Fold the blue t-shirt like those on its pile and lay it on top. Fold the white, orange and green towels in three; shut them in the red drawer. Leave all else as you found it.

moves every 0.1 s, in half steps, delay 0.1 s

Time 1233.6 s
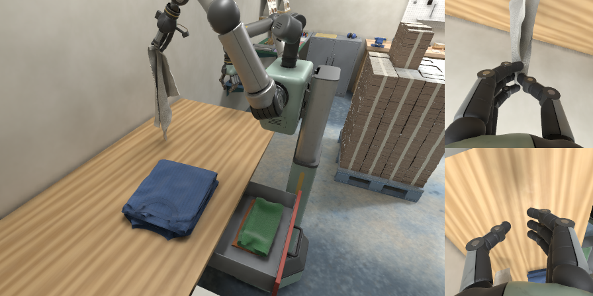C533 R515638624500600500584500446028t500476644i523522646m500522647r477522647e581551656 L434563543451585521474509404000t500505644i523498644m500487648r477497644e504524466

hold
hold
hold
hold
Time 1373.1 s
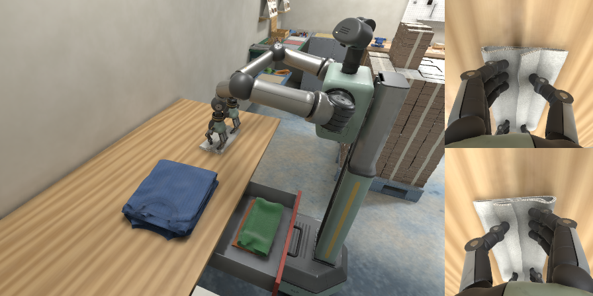C533 R517686584495600502590506457033t500474645i523525646m500525647r477524646e581582613 L498686542495600502410494542035t500527645i523474647m500474647r477475647e523582477

R498504503500500497500t500493500i500506500 L497504500498500499500
R499502502498500499500t500491500i500508500m500508500r500509500 L497504500498500499500t500509500i500492500m500492500r500490500
R499502502498500499500i500507501m500507500r500508501 L497504500t500505500
R499502502i500510501m500510500r500511501 L497504500i500490500m500490500r500489500
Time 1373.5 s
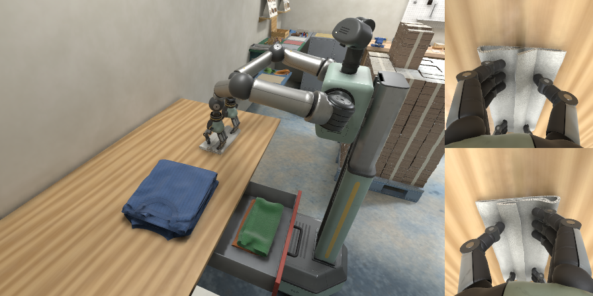C533 R516686584497600501590503457050t500464645i523531646m500532646r477532646e580582612 L496686543497600501409497542050t500536645i523468646m500468646r477468646e524583479

R500502500t500499500i500509500m500509500r500509500 L498504499500500500500i500491501m500491500r500491500
R500502500501500498500t500499500i500511500m500510500r500511500 L500504497t500503500i500489500m500489500r500489500
R500504500t500499500i500509500m500508500 L498504499498500499500t500502500
R499504502t500497500i500509500m500508500r500509500 L498504499t500505500i500490500m500491500r500491500
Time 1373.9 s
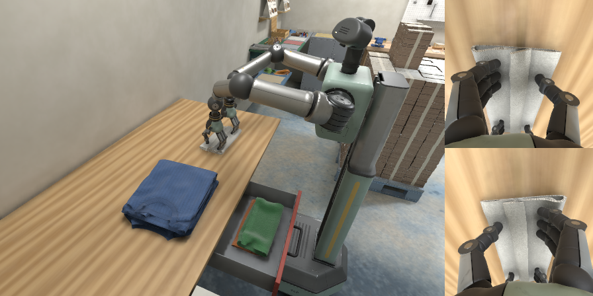C533 R515686585498600501590502457062t500462645i523541646m500541646r477541646e579583611 L495686543498600501409498542062t500538645i523460646m500459646r477459646e524583480

R499502502498500499500t500496500 L498504499t500503500
R500502500t500495500i500506500m500505500r500506500 L500504500t500505500i500492500m500493500r500493500
R500504500t500495500i500505500m500504500r500505500 L500504500500500500500t500504500i500495500
R499502502t500495500i500505500m500504500r500505500 L498504499t500505500i500494500m500495500r500494500
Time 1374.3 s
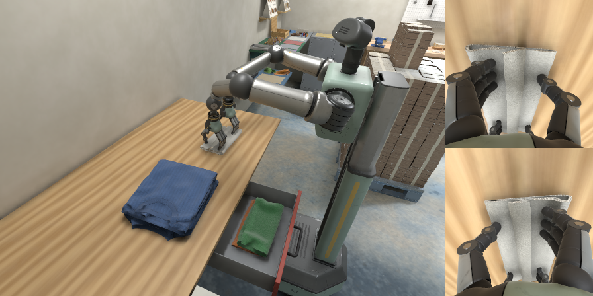C533 R514687585499600500590501457071t500458645i523547646m500547646r477547646e579583610 L494687544499600500409499542072t500542645i523452646m500452646r477452646e524583482

R499502502500500500500t500496500r500504499 L497504500500500500500t500504500i500496501r500496501
R500502500t500496500i500504500m500503500r500504499 Lt500505500i500495501m500496501r500496501
R499502502500500500500t500496500m500503500r500504500 L498504499500500500500t500504500
R497502500t500496500i500504500m500503500r500504500 L497504500t500505500i500496500m500496501r500496500
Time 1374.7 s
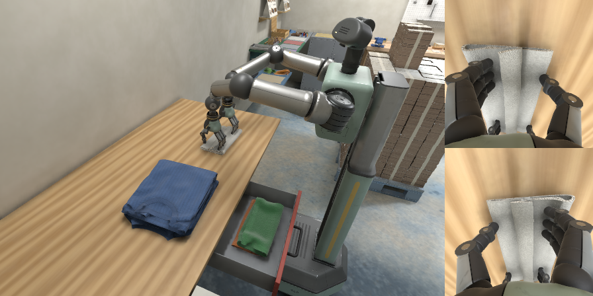C533 R513687585499600500590500457079t500454645i523550646m500550646r477550646e578584609 L493687544500600500409500542081t500547645i523448647m500448646r477448647e524584483

R497502500500500500500 L498504499500500500500t500504500m500498500r500497500
R500502500i500501500r500501500 Lm500499500r500499500
Ri500499500m500499500r500499500 L501504498t500497500i500501500m500501500r500501500
Rt500499500i500498500m500498500 Lt500491500i500505500m500504500r500505500
